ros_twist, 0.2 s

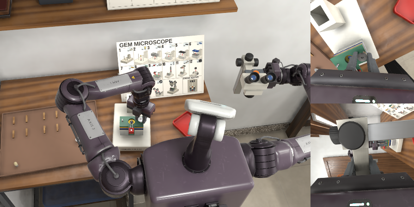R 484 -348 346, 15 99 0, 0 0 -100, 30. L 475 83 140, 0 0 -100, -63 -78 0, 24. Base. Camera -357 224 1404, 58 -14 -81, -17 -98 4

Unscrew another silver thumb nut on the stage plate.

right_twist: {linear: {x: 0.000, y: 0.000, z: 0.000}, angular: {x: 0.00, y: 0.00, z: 0.00}}
right_gripper: {position: 0.000}
left_twist: {linear: {x: -0.002, y: -0.002, z: 0.000}, angular: {x: 0.00, y: -0.01, z: 2.20}}
left_gripper: {position: 0.000}
cmd_vel: {linear: {x: 0.000, y: 0.000}, angular: {z: 0.00}}
